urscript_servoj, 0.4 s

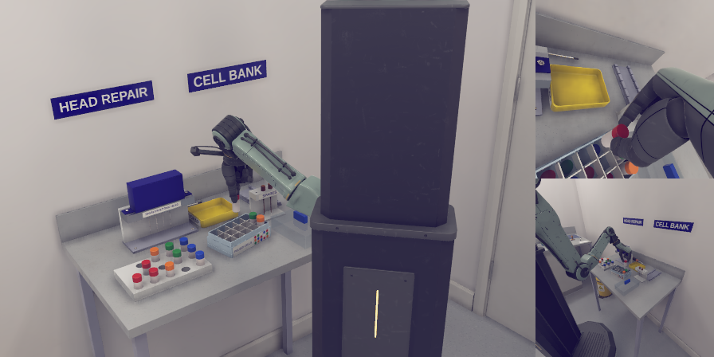R joints -72 10 111 -34 -102 53, 331 433 133, -1 0 -100, 99 10 -1, 8, tips 20 37 148, 21 74 150, 8 54 76, -14 51 68. Torso joints 697. Base. Camera -1081 -27 821, 89 23 -40, 23 -97 -4
servoj([-1.2524, 0.1812, 1.9345, -0.5895, -1.7793, 0.9234])
rq_move(237)
set_thumb([0.020, 0.037, 0.148])
set_index([0.021, 0.074, 0.150])
set_middle([0.008, 0.054, 0.076])
set_ring([-0.014, 0.051, 0.068])
set_torso([0.697])
set_base([0.000, 0.000, 0.0000])

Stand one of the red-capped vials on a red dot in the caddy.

servoj([-1.1824, 0.1612, 1.9551, -0.5754, -1.7521, 0.8790])
rq_move(255)
set_thumb([0.020, 0.046, 0.146])
set_index([0.022, 0.065, 0.147])
set_ring([-0.014, 0.052, 0.068])
set_base([0.000, 0.000, 0.0002])
